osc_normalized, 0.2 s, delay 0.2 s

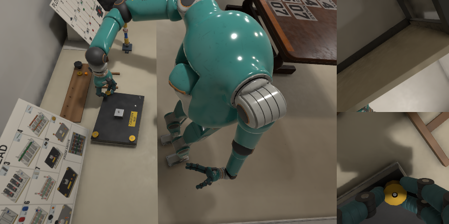R 441 -151 822, 0 0 -100, -78 -63 0, 14, tips 0 -16 145, 12 16 146, -12 15 146. L 102 323 610, 97 -19 14, 7 81 58, 126, tips 0 75 145, 12 -74 147, -12 -74 147. Base. Camera 380 392 1544, -24 -44 -86, -95 30 12

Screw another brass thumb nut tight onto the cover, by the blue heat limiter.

[-0.003, -0.002, 0.000, -0.002, -0.001, -0.656, 0.99, 0.000, 0.000, 0.000, 0.000, 0.000, 0.000, 0.000, 0.000, 0.000, 0.000, 0.000, 0.000, 0.000, 0.000, 0.000, -1.00, 0.000, 0.000, 0.000, 0.000, 0.000, 0.000, 0.000, 0.000, 0.000, 0.000, 0.000, 0.000]
